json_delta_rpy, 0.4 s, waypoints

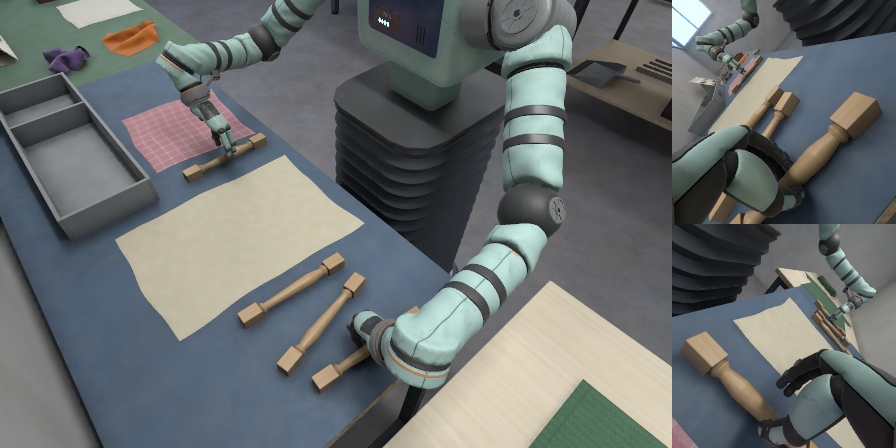R 415 -217 43, 0 0 -100, -2 100 0, 38, tips 12 14 105, 18 65 105, 4 65 106. L 485 360 16, 1 0 -100, 8 100 0, 15, tips 13 -24 104, 18 -52 105, 4 -52 105. Base. Camera 725 559 679, -42 -50 -75, -76 65 0

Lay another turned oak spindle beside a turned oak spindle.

{"right": {"position": {"x": -0.1, "y": -0.1, "z": 0.3}, "thumb": {"thumb_x": -0.1, "thumb_y": 0.0, "thumb_z": 0.0}, "index": {"index_x": 0.0, "index_y": 0.3, "index_z": 0.2}, "middle": {"middle_x": -0.1, "middle_y": 1.4, "middle_z": -0.2}}, "left": {"position": {"x": 0.0, "y": -0.9, "z": 17.1}, "grip": 0.00, "thumb": {"thumb_x": 1.0, "thumb_y": -15.0, "thumb_z": -4.0}, "index": {"index_x": -1.1, "index_y": 9.1, "index_z": -3.3}, "middle": {"middle_x": 0.0, "middle_y": 5.0, "middle_z": -1.0}}, "base": {"forward": 0.7, "left": 0.5, "turn_left": 0.0}}
